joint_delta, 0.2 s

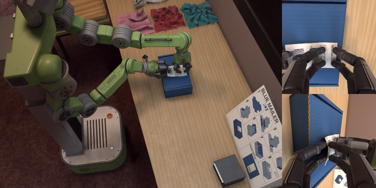R joints -35 -22 53 74 -7 -65 47, 576 48 870, 80 15 -58, 56 12 82, 4, tips 18 -13 145, 18 7 143, -18 6 144, -18 -12 145. L joints -14 44 29 23 38 -116 -126, 663 52 858, 2 0 -100, 100 2 2, 15, tips 18 15 147, 18 -16 147, -18 -15 147, -18 13 146. Torso joints 667. Base. Camera 455 -977 2398, -2 50 -86, 99 -11 -9

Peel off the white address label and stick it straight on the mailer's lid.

R526478531510604471402496t500501501i500501501m500501500r500502499 L500501489500495510495503t500503501i500501500m500501500r500505501 B500500500
